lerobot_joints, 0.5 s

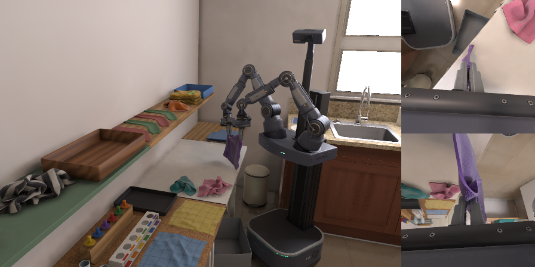R joints 81 23 32 118 17 47 -132, 311 -344 963, 28 61 -74, -91 42 1, 6. L joints -72 60 -30 85 11 59 -58, 352 -157 1006, 2 9 -100, 98 -20 1, 3. Torso joints 593. Base. Camera 1532 1277 1670, -49 -81 -33, -86 51 1
{"right_j1.pos": 81.1, "right_j2.pos": 23.4, "right_j3.pos": 31.5, "right_j4.pos": 118.2, "right_j5.pos": 17.5, "right_j6.pos": 47.3, "right_j7.pos": -131.8, "right_grip.pos": 6, "left_j1.pos": -72.0, "left_j2.pos": 59.7, "left_j3.pos": -29.7, "left_j4.pos": 85.1, "left_j5.pos": 10.6, "left_j6.pos": 59.1, "left_j7.pos": -57.6, "left_grip.pos": 3, "t1.pos": 592.8, "forward.pos": 0.0, "left.pos": 0.0, "turn_left.pos": 0.0}

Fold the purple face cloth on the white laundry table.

{"right_j1.pos": 75.8, "right_j2.pos": 30.9, "right_j3.pos": 29.3, "right_j4.pos": 113.5, "right_j5.pos": 14.8, "right_j6.pos": 43.4, "right_j7.pos": -128.7, "right_grip.pos": 6, "left_j1.pos": -67.6, "left_j2.pos": 64.8, "left_j3.pos": -28.7, "left_j4.pos": 80.6, "left_j5.pos": 10.8, "left_j6.pos": 57.5, "left_j7.pos": -59.1, "left_grip.pos": 0, "t1.pos": 592.5, "forward.pos": 0.0, "left.pos": -0.1, "turn_left.pos": 0.0}
